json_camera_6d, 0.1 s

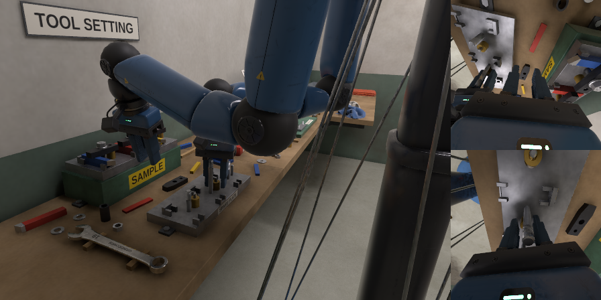R -25 81 766, -2 94 33, -98 -9 18, 31. L -181 15 693, 9 84 54, -89 -17 42, 29. Base. Camera 375, 3 -94 -33
{"right": {"position": [-0.025, 0.081, 0.766], "rotation": [-0.195, 0.320, -0.927, -0.980, -0.087, 0.177], "gripper": 0.031}, "left": {"position": [-0.181, 0.015, 0.693], "rotation": [-0.439, 0.521, -0.732, -0.894, -0.170, 0.415], "gripper": 0.029}, "base": [0.000, 0.000, 0.000]}

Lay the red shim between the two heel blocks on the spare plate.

{"right": {"position": [-0.025, 0.081, 0.766], "rotation": [-0.195, 0.319, -0.927, -0.980, -0.087, 0.177], "gripper": 0.036}, "left": {"position": [-0.181, 0.015, 0.693], "rotation": [-0.439, 0.521, -0.732, -0.894, -0.170, 0.415], "gripper": 0.029}, "base": [0.000, 0.000, 0.000]}
